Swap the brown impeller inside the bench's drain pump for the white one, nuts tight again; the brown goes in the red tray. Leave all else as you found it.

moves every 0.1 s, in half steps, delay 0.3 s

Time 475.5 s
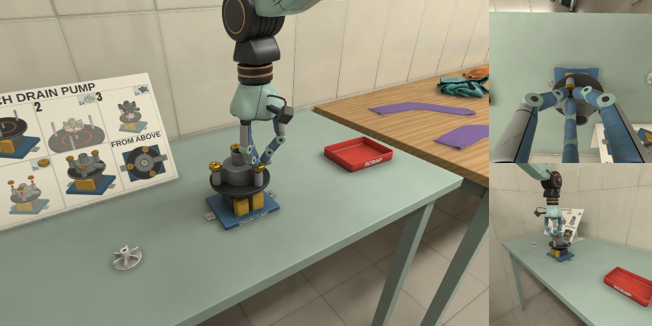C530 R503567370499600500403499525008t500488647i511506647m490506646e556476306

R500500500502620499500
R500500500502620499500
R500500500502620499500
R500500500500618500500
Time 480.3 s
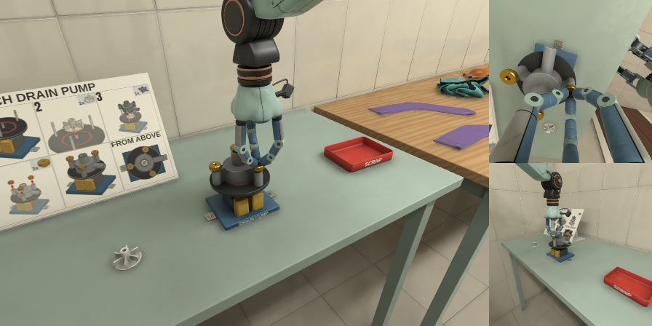C530 R503567370500600500539500408008t500488647i510507646m490507646e555476306

R500500500502614499500i498499499m502496499
R500500500502618499500i497499499
R500500500502620499500m501498499
R500500500500618500500
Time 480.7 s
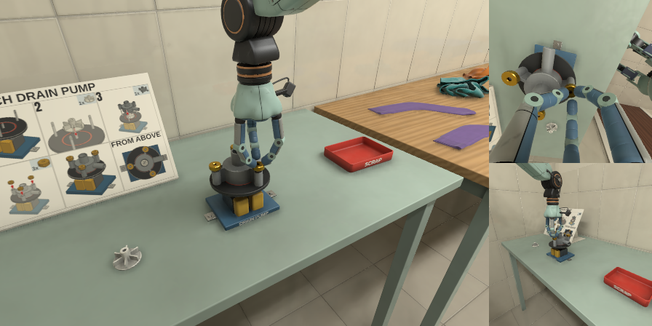C530 R503567370500600500498500400012t500488647i513507648m488509648e555476306

R500500500500618500500i499500499
R500500500500618500500
R500500500502618499500
R500500500502620499500
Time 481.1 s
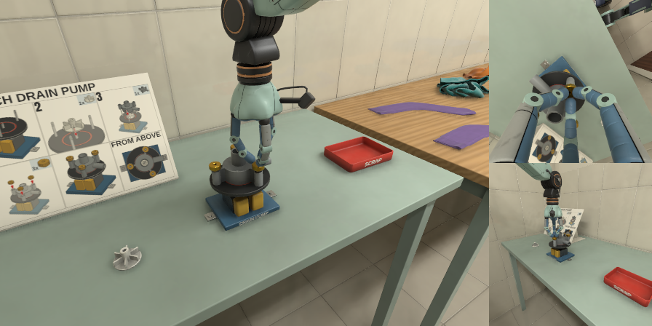C530 R503567370500600500427500431008t500488647i511506647m489506647e555476306

R500500500500618500500
R500502500500610500500
R500510500500570500500
R500518500500516500500
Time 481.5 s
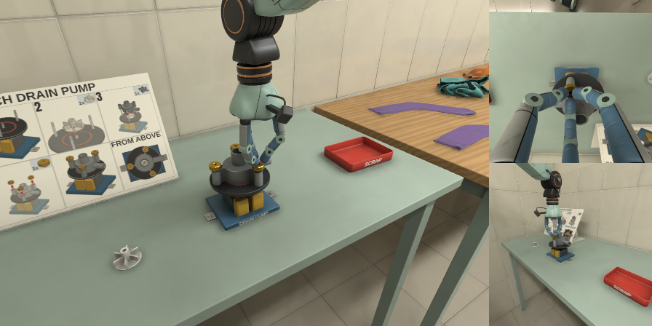C530 R503567370500600500403500524008t500488647i510506646m489506647e556476306

R502514499500454500500
R501514498498404501500
R499514498498384499500
R500514500498378499500i501499501
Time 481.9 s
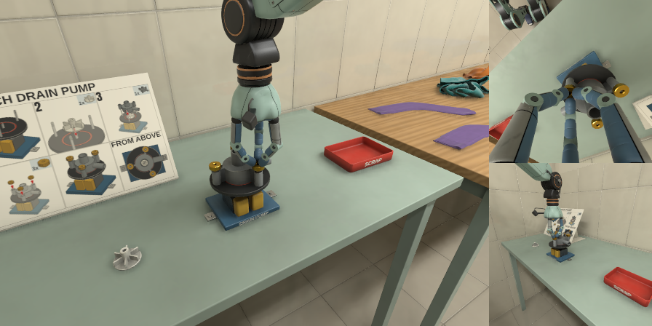C530 R503567370500600501417499556008t500488647i510506646m490506646e555476306

R502514499498380499500t500500499m500501501
R502514499499380498500
R502514499499380498500
R500514500498378499500
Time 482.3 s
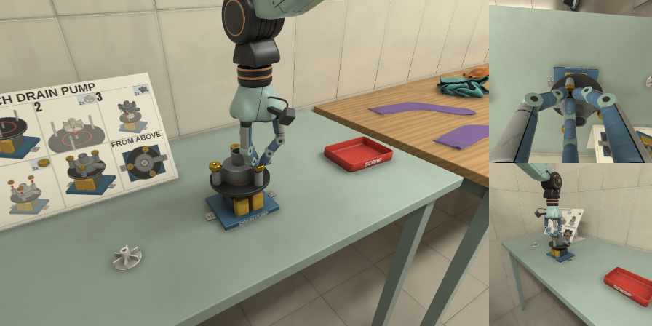C530 R503568370499600500403499475008t500488647i510506646m490505646e555476306

R501514502498380501500t500502499i498498499m502500499
R501514502500378500500t500505498i494496497m506498497
R501514502500378500500i494496497
R500510500500384500500m505498498
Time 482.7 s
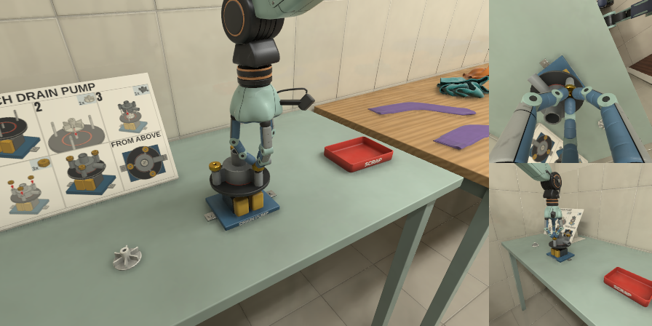C530 R503567369500600500459500409008t500488646i510506646m490505646e555476306

R499500498499428498500
R499492498499480498500i498499499m502499499
R499490498500534500500t500498500i502501500m498502500
R500492500500574500500t500490501i509505502m491506502
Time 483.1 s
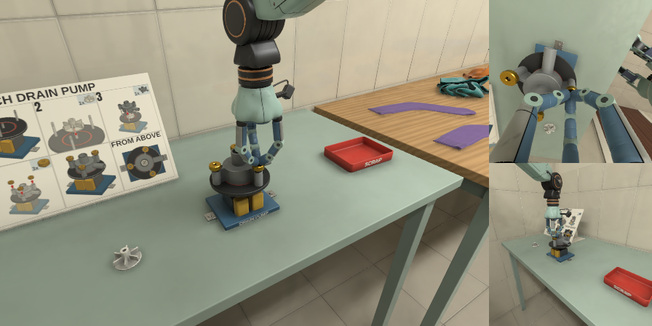C530 R503568370500600501539501408001t500490645i507504644m493503644e555476306

R500498500500592500500t500485501i514508502m486509502
R500500500500596500500t500487501i513508502
R500498500500598500500m492505501
R500498500502592499500
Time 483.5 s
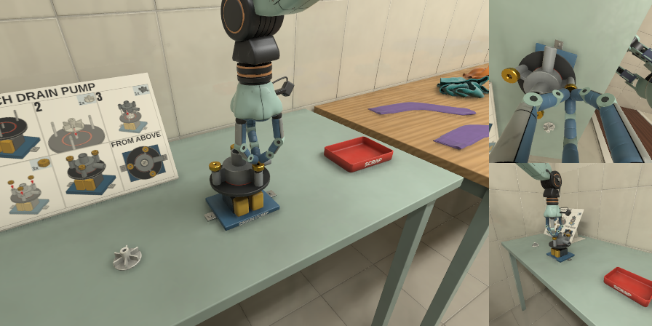C530 R503566370500600500507500400010t500485645i511506645m489506645e555476306

R500500500502554499500
R500500500500518500500
hold
hold
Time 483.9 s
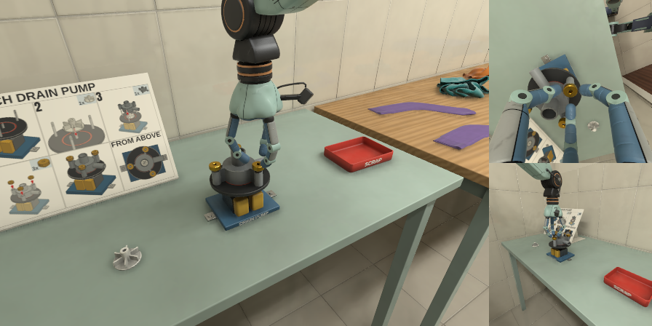C530 R503566370500600500443500418033t500475646i521513646m479512646e556476306

R500510500
R500518500
R500522500
R500522500t500505500i495497500m504497500
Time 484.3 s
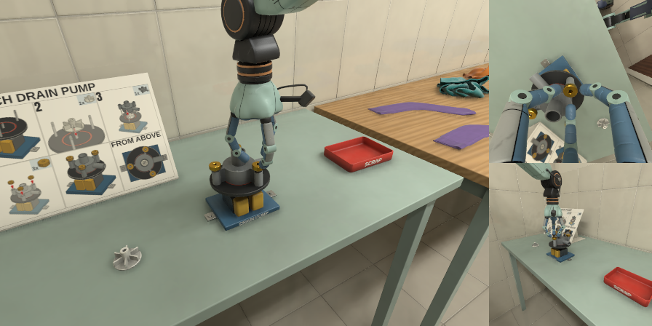C530 R503566370500600500440500420034t500475646i522513646m479513646e555476306

R500514500t500502500i499499500m501499500
Rt500504499i494496498m506496498
Rt500504500i496497500m504498500
hold
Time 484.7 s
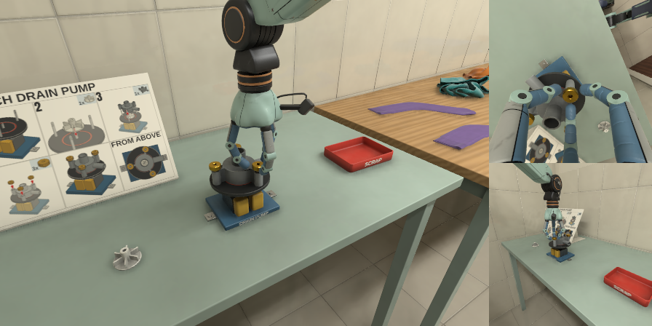C530 R503570370500600500440500420032t500476646i521512646m479512646e555477307

Rt500503501i498499501m502499501
Rt500500499i499500500m501500500
Rt500504498i494497497m506497497
Rt500508496i489494494m511494494
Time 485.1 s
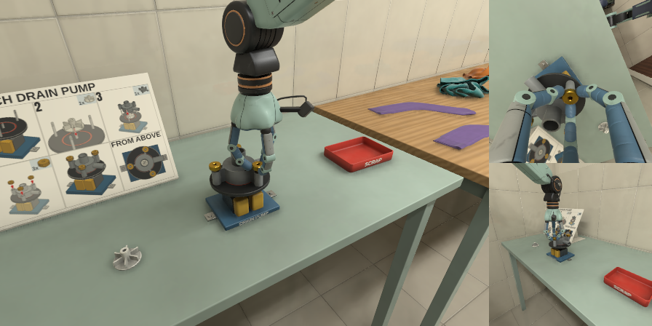C530 R503571370500600500440500420022t500481647i517509647m484510647e555477307

Rt500510496i487492493m513492493
R500500500500492500500m512493494
R500498500500452500500
R500498500500408500500
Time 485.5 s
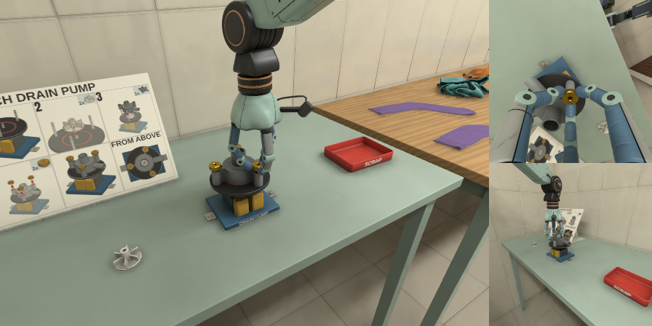C530 R503571370500600500440500420019t500482646i515509646m485509646e555477307

R500496500498388501500
R500494500498394501500
R501480502500432500500
R497466497
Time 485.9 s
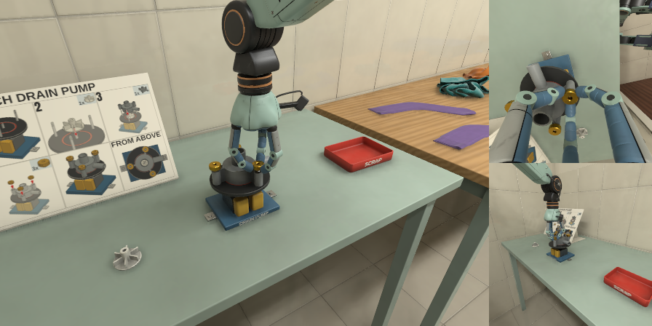C530 R503571370500600500493500400019t500482646i515508646m485508646e555477307

R479470471
R456484442
R439502420
R431520408
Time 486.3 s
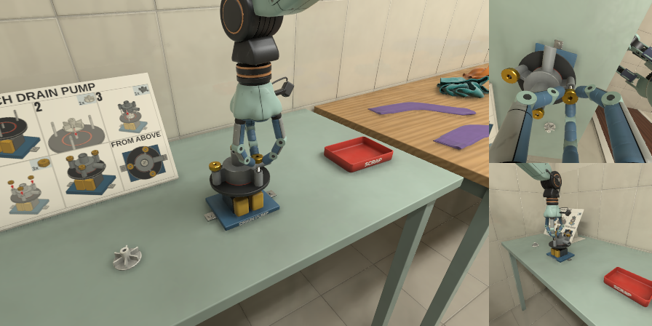C530 R501565367500600500523500403019t500482646i515508646m485508646e555475305

R434544411
R442568423
R455594440
R470608461
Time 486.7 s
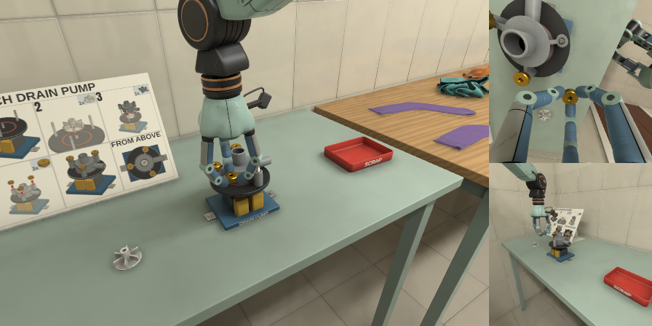C530 R487569349501600501523500403019t500482646i515508646m485508646e551474300

R485606477
R495590489
R499566496
R500548500
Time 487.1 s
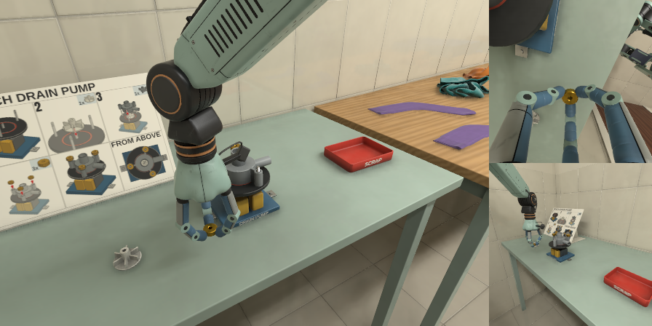C530 R480589340501600500523500403019t500482646i515508646m485508646e544478302

R501524502
hold
hold
Rt500504498i494497497m506497497
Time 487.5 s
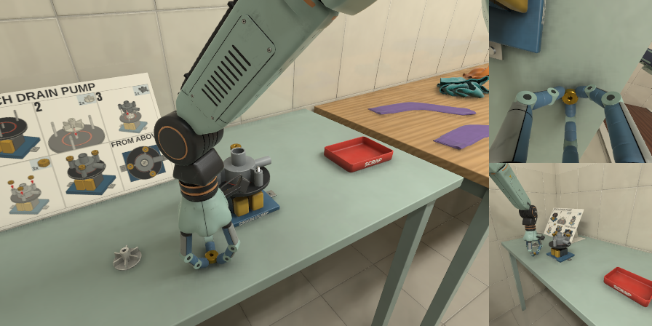C530 R480602339500600500523500403019t500482645i515508646m485509645e538483306

Rt500501500i499500500m501500500
Rt500498500i502501500m498501500
Rt500496500i504502500m496502500
Rt500496500
hold
Rt500496501m497502501
Ri503502501
R500496500500524500500t500496501m497502501
R500484500500572500500t500496501i503502501
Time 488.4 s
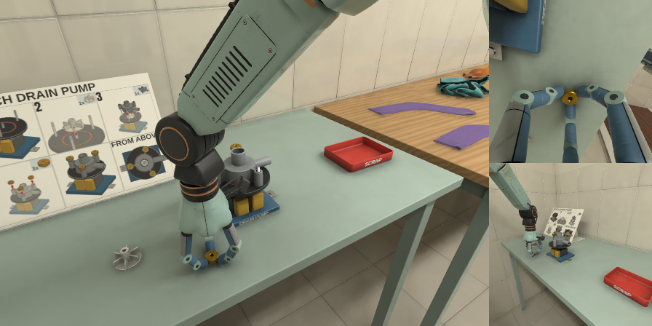C530 R480602339500600500523500403024t500479645i518510645m483510645e538483306

R500470500500604500500t500509501i492495501m507495501
R501458502500612500500i491495501m508495501
R501448504502614499500t500511500i491495500m508495500
R502440506502616499500t500502499i496498498m504498498
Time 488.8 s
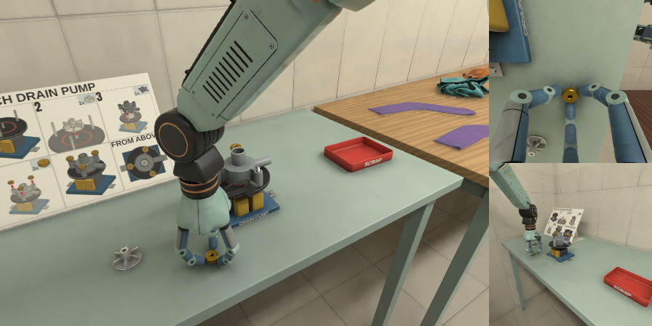C530 R480598339500600500477500403029t500477646i519511646m481511646e539482305

R501434510500616500500t500506498i492495496m508496496
R503430518500614500500t500501500i498499500m502499500
R506430525500616500500t500504499i495497498m504498499
R505434532500614500500t500505498i493496497m506496497
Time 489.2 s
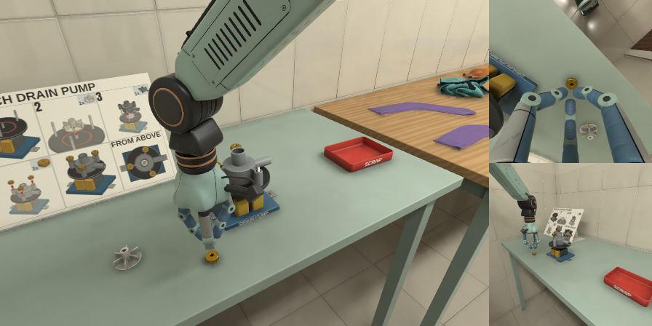C530 R480586340500600500411500455009t500487646i510506645m490506645e544478302

R508438539500614500500t500500501i500500501m499500500
R508442548500616500500t500502500i497499499m502499499
R510452555499614498500t500498501i504503502m497502502
R512460561499614498500t500498501
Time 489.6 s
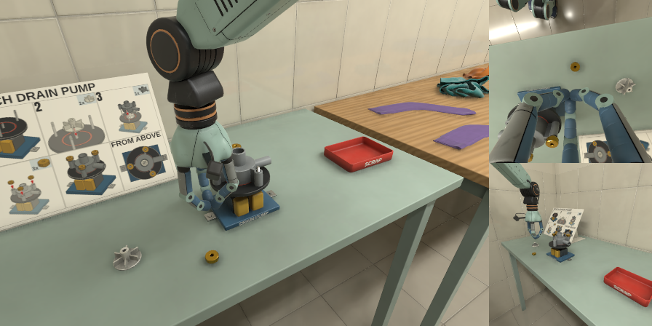C530 R482571347499600500408499539000t500490645i506503644m493504644e548476301

R514466567502616499500
R514474569502616499500
R515482571502614499500
R515488573502614499500
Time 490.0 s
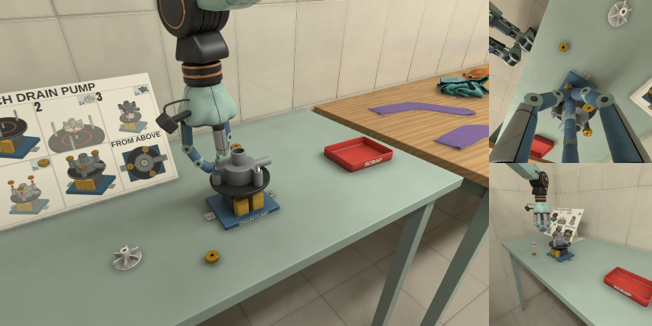C530 R484561360500600500471500596006t500488646i510506646m490505646e548478305

R515492573502614499500
R513496573502614499500
R512500569502616499500
R512502561502614499500
